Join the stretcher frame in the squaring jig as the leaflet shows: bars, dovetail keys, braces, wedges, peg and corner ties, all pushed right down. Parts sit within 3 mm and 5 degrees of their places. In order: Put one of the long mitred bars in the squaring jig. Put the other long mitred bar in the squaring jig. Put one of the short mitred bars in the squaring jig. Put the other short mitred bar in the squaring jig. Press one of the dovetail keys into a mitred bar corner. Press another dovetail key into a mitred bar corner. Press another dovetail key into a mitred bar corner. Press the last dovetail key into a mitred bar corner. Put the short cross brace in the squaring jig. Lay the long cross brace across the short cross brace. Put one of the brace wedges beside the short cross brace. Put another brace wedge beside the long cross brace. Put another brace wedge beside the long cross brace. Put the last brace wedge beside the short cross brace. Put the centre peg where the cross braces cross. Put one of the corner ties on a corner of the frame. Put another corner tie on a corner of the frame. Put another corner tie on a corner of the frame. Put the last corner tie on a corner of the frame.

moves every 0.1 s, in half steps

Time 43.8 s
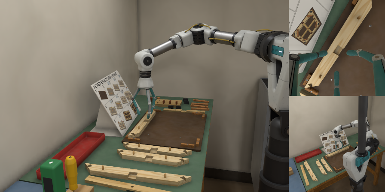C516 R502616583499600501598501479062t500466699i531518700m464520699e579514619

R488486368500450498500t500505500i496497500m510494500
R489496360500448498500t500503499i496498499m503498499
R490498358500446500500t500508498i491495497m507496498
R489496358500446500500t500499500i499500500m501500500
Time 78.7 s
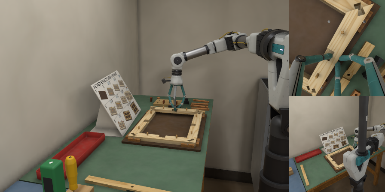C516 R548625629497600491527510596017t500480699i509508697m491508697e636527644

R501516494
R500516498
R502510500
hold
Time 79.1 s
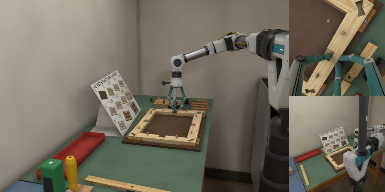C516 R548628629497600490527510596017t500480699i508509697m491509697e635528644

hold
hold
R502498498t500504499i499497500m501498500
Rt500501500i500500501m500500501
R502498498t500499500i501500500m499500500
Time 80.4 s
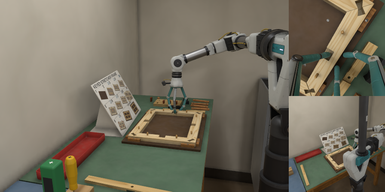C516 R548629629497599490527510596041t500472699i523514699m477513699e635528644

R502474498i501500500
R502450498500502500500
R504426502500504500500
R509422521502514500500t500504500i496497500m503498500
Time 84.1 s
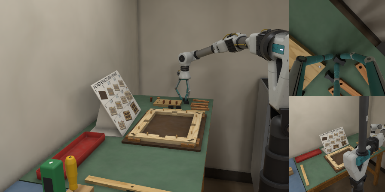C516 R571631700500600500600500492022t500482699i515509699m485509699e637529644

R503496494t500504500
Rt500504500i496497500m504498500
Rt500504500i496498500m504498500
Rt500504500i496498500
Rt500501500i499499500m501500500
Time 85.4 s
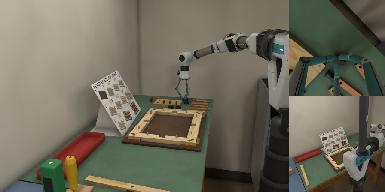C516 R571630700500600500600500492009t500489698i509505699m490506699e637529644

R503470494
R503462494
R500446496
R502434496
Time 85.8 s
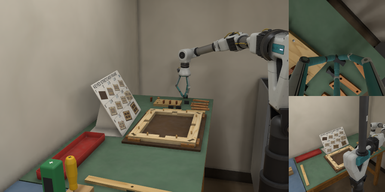C516 R571624700500600501600500492009t500489698i509505699m490506699e639528644

R502436496
R503448494
R503468494
hold
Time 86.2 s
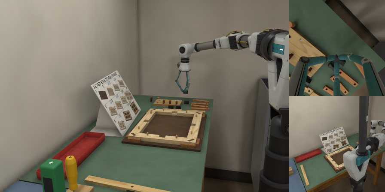C516 R571616700500600501600500493009t500489698i509505699m490506699e641526644

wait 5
R503496494t500511496i482491492m517492493
hold
hold
hold
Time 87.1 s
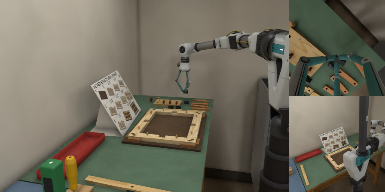C516 R571616700500600501600500492009t500490698i509505699m490506699e642526644

R492494483500496498500
R478496467502492498500
R455496442504486497500
R437496422506482497500
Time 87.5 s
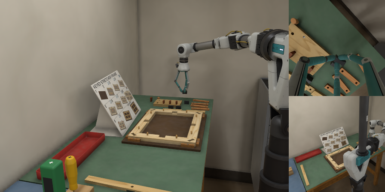C516 R568616696501600502600499496009t500490698i509505699m490506699e641526644

R423496404509480495500
R414496395509478495500
R411496390511476495500e442492497
R409496388511476495500e434492494
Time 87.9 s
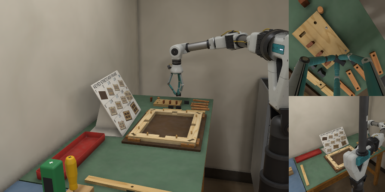C516 R556616683503600506600496507009t500490698i509505699m490506699e635525644

R411496388511476495500e429490491
R411498388509476495500e421492486
R411498390508476497500
R411498390510476497500
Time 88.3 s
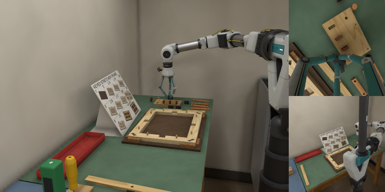C516 R539616663505599514597492522009t500490698i509505699m490506699e622523642

R413498390510476497500
R413496390510474497500
R413496390510476499500
R416498395510476499500t500510497
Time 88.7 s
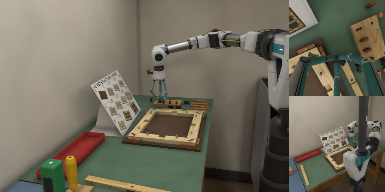C516 R523616645504598521593489536009t500490698i509505699m490506699e607522637

R431506409510480499500e418496462
R446514429508484501500
R467524456506490501500
R483528476
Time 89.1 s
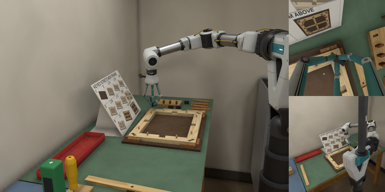C516 R512618632502597526589487544009t500489699i509505699m490506699e595522631

R495522491
R500512496
hold
hold
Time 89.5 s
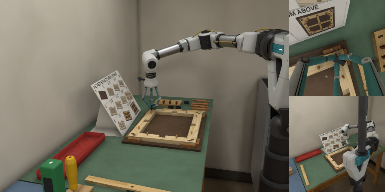C516 R512621632502596526588486545009t500489699i509505699m490506699e594523631

R502496498i481492492m518492493
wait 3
R502496500
hold
hold
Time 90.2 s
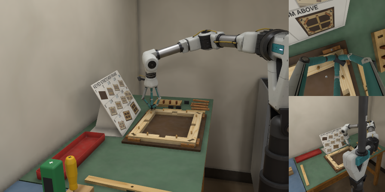C516 R512621632501596526588487545009t500490699i509505699m490506699e594523631

hold
R502502498
R500506500498498502500
R502508500495498507500
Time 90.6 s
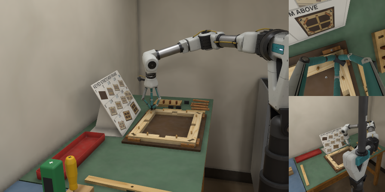C516 R511622632501597526588487545009t500490699i509505699m490506699e594523631

R504504500490498513500
R508500501486498512500
R508498503481498508500
R501500506472498497500
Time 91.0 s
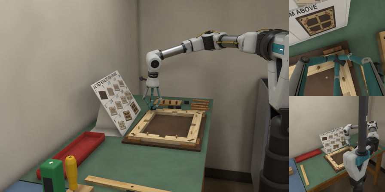C516 R512623632495598517588496547009t500490699i509505699m490506699e599525634

R497500510467500488500
R495500509471500486500
R495500507479500489500
hold
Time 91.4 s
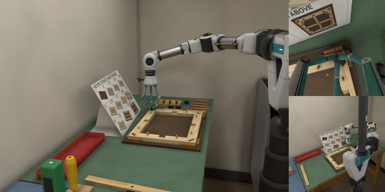C516 R511624633502600502588497547009t500490699i509505699m490506699e597527632

hold
hold
hold
R502504498
R502508498t500507498i485493494m514494495
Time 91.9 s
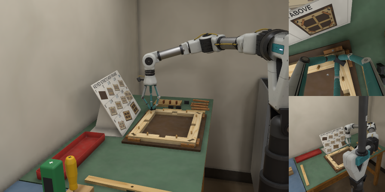C516 R511624633503600501588497547009t500490699i509506699m490506699e596528632

R502510498t500502499i495498498m505498498
Rt500499500i501500500m499500500
Rt500499500i501501500m499501500
Rt500498500i502501500m499501500
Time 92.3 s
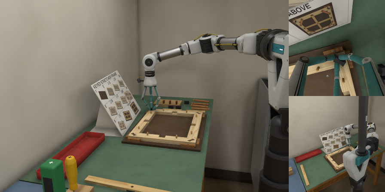C516 R511626633503600501588497548012t500488699i510506699m488507699e596529632

Rt500498500i502501500m499501500
Rt500497500i504502500m498502500
hold
Rm498502500
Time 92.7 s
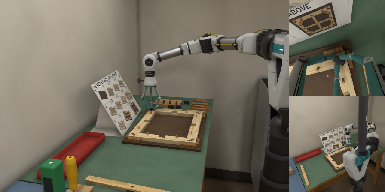C516 R511626633503600501588497547018t500485699i513508699m487508699e596529632

Ri502501501
Rt500499500m499500500
hold
Rm501499500
hold
Rt500501500
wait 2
R502482496
R504464499500502500500
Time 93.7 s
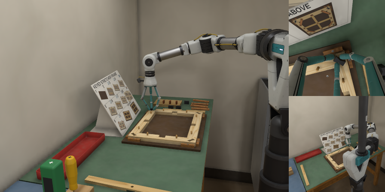C516 R511626633503600501588497547018t500485699i513508699m486508699e596529632

R511440505500508500500t500499500i501501500
R522430515500516500500m499500500
R542442533500532500500t500498501
R562468552500548502500
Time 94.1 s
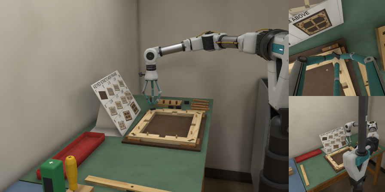C516 R514616636502600501592497540021t500484699i515509700m486508699e601525634

R577488564500558502500
R582496569500562502500
R582496569500564502500
R580496566500564502500
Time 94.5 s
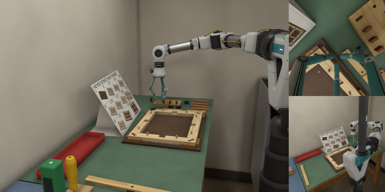C516 R527615647501600500600499506022t500483700i515509700m486508699e614525640

R578496566500562500500
R575500562502558500500
R560514550502546500500
R542532533502532500500
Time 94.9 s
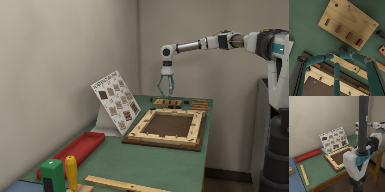C516 R539615658500600500596500472022t500483700i515509700m486508699e626525643

R524540515500518500500
R511540505
R504524500
hold
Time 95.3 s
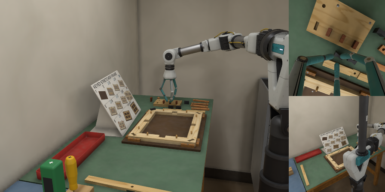C516 R542622661501600500593499464022t500483700i515509700m486508699e627527643

hold
R502498496
hold
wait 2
R502508496500496500500
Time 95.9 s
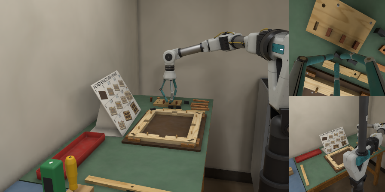C516 R542623661500600500594500465022t500483700i515509700m486508699e627527643

R500522498500494500500
R500534498500492500500e486504496
R500538498
R500528496
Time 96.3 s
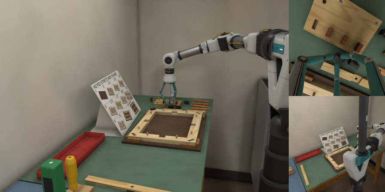C516 R542628661500600500595500468022t500483700i515509700m486508699e625527642

R502520496
hold
hold
hold
Rt500503500i498498500m502499500
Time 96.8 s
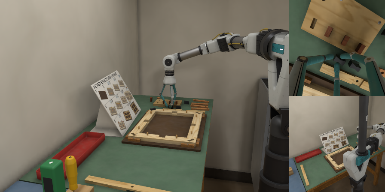C516 R542631661500600500595500468022t500483700i515509700m486508699e625528642

Rt500505500i496497500m504498500
Rt500505500i496497500
Rt500505500i495497500m503498500
Rt500505500i495497500m504498500
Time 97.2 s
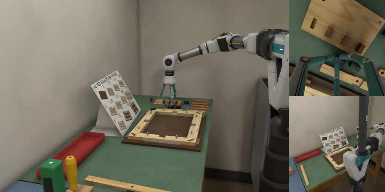C516 R542631661500600500595500468013t500488700i511507700m489507699e625528642

Rt500501499i499499499m500499500
Rt500505497i493496496m507496497
Rt500511495i486492493m513492494
Rt500514495i482490492m517490492
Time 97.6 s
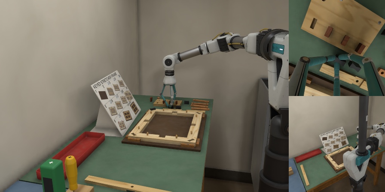C516 R542631661500600500595500468010t500490699i510506699m490506699e625528642

Rm517491493
R500492496t500510497i485491495m514493495
R500488496t500507498i488493496m512494496
R500480498
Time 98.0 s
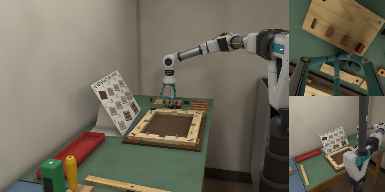C516 R541630661500600500595500468009t500491699i510506699m490506699e625528642

R502472498
R502462498
R502446496
R502434496
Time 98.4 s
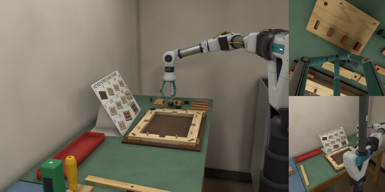C516 R541625661500600500595500468009t500490699i510506699m490506699e626527643

R502436496
R504450497
R502470498
hold
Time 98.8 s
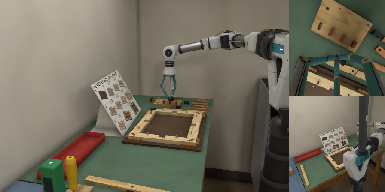C516 R542616661500600500595500468009t500490699i510506699m490506699e628525643

hold
hold
R494496481500502500500
R486496464498506500500
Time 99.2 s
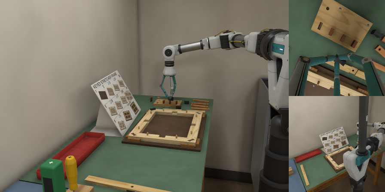C516 R541616660500600500595500468009t500490699i510506699m490506699e628525643

R472496434496512500500
R461496410494516499500
R451496389494520499500e453498490
R445498378492522499500e443496487
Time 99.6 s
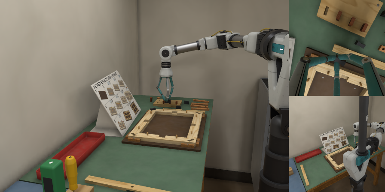C516 R534616645501600497591498459009t500490699i510506699m490506699e623525642

R443498374490522499500
R443496374490522499500
R443496374490522499500
R443498372490524501500i487494495m513494495
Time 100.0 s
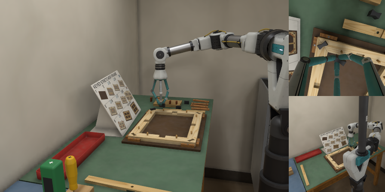C516 R524616624501600491585495448009t500490699i510506699m490506699e612524639

R443498372490524501500
R443498372490524501500e435502472
R445496374492522501500
R445498374492522501500
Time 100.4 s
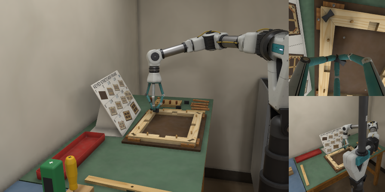C516 R514616602499599486577492437009t500490699i510506699m490506699e601525634

R445496374492522503500
R443498374490522503500
R445498374490524503500
R445498372490524503500
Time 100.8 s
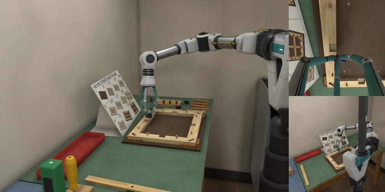C516 R505616584496598482569490429009t500490699i510506699m490506699e589526628

R445496372492524503500e437502452
R445498372491522505500
R445498376491522505500
R448500381491522505500
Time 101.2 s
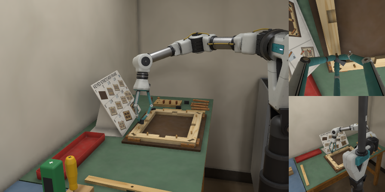C516 R495616562492597478559487420009t500490699i510506699m490506699e578526619

R457506396494518503500
R466514419496514503500
R478524449
R489528472498506502500t500507498m514495495
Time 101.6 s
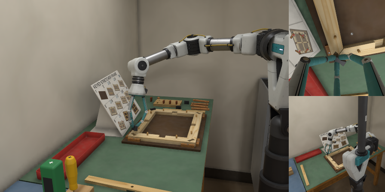C516 R487619547488596476552485416009t500490699i510506699m490506699e570528611

R498522488
R502512496
R502502498500500502500
hold
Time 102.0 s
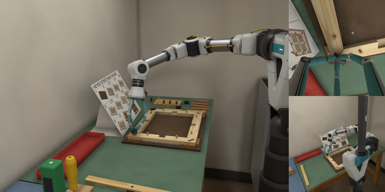C516 R487621546488596475551485415009t500491699i510506699m490506699e570530610

R502496498
hold
R502496498504502502500
R502498496511508505500
R502500496517512506500
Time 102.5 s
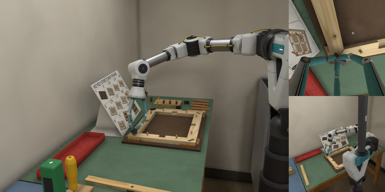C516 R487621547486596477550487414009t500491699i510506699m490506699e570529610

R502504496517510506500
R502506496515508506500
R503504494517504508500
R505502493519502506500
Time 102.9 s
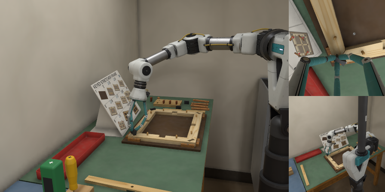C516 R487623547481597487545497411009t500491699i510506699m490506699e568526608

R503498492520502498500i486495494m514494494
R499500492522502487500
R493500491521500474500
R491502489520500472500
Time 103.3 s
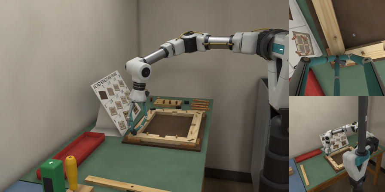C516 R487623547486599499545506411009t500491699i509506699m490506699e563524601

R493502489515500478500i486493495
R497502492510500485500t500508498i484492494m516493494
Rt500510497i482492493m517492493
Rt500506498i486495495m513494495
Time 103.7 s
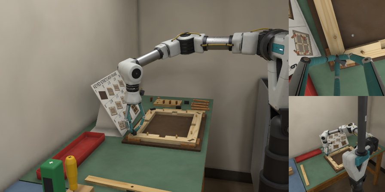C516 R486624546497600506546507411009t500491699i510506699m491506698e557525592

R502498498500500500500t500506498
hold
hold
hold
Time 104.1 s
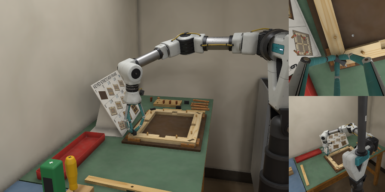C516 R486624546497600506546507411009t500491699i510506699m491506698e557525592

R502504498
R500508498t500505498i489496496m510496496
R500510498t500502500i496499499m503499499
Rt500499500i501500500m499500500
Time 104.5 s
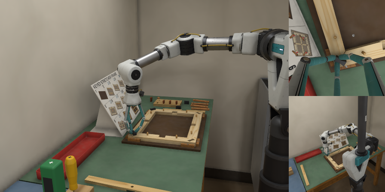C516 R486625546497600506546507411010t500490699i510506699m490507698e557526592

Ri501501500m499500500
Rt500498500i502501500m499501500
Rt500497500i502501500m498501500
Rt500496500i503502500m497502500
